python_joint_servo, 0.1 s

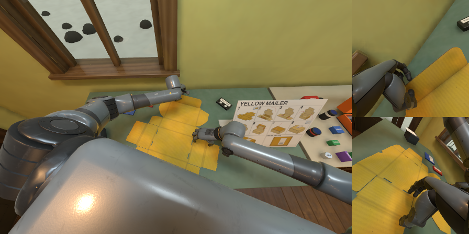R joints 40 57 -83 123 53 -39 -10, 362 -42 47, 0 -7 -100, 5 100 -7, 66, tips 17 5 124, 27 88 125, 6 89 125, -16 89 121. L joints 33 40 -55 82 26 -53 54, 635 191 40, -8 -1 -100, -100 0 8, 12, tips 17 -27 108, 26 -65 109, 6 -44 75, -13 -40 67. Torso joints 739. Base. Head 21 60. Camera 112 24 697, 46 18 -87, 36 -93 0
right.servo_j([0.697, 0.999, -1.448, 2.146, 0.920, -0.676, -0.174])
right.gripper.move(0.066)
right.move_thumb(0.017, 0.005, 0.124)
right.move_index(0.027, 0.088, 0.125)
right.move_middle(0.006, 0.089, 0.125)
right.move_ring(-0.016, 0.089, 0.121)
left.servo_j([0.584, 0.700, -0.962, 1.436, 0.449, -0.921, 0.949])
left.gripper.move(0.012)
left.move_thumb(0.017, -0.027, 0.108)
left.move_index(0.026, -0.065, 0.109)
left.move_middle(0.006, -0.044, 0.075)
left.move_ring(-0.013, -0.040, 0.067)
torso.move(0.739)
base.move(0.000, 0.000, 0.000)
head.move(0.368, 1.050)

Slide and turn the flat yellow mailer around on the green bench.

right.servo_j([0.618, 1.150, -1.476, 2.274, 0.842, -0.638, -0.177])
right.gripper.move(0.069)
right.move_thumb(0.017, 0.004, 0.124)
right.move_index(0.027, 0.090, 0.125)
right.move_middle(0.006, 0.090, 0.125)
right.move_ring(-0.016, 0.090, 0.121)
left.servo_j([0.583, 0.698, -0.964, 1.432, 0.444, -0.917, 0.951])
left.gripper.move(0.010)
left.move_thumb(0.017, -0.027, 0.107)
left.move_middle(0.006, -0.043, 0.074)
torso.move(0.740)
base.move(0.000, 0.000, -0.001)
